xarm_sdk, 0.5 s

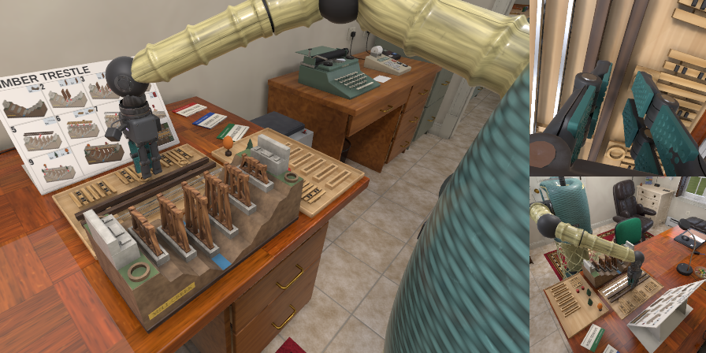R 807 180 78, -1 0 -100, 99 17 -1, 24. Base. Camera 111 330 525, 64 -50 -58, -59 -81 4
arm.set_servo_cartesian([807.0, 180.3, 77.7, -179.5, 0.0, 99.9])
arm.set_gripper_position(182)
base.move(0.0, 0.0, 0.0)

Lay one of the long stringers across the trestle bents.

arm.set_servo_cartesian([806.9, 181.9, 59.2, -180.2, -0.2, 100.1])
base.move(0.1, 0.0, 0.0)
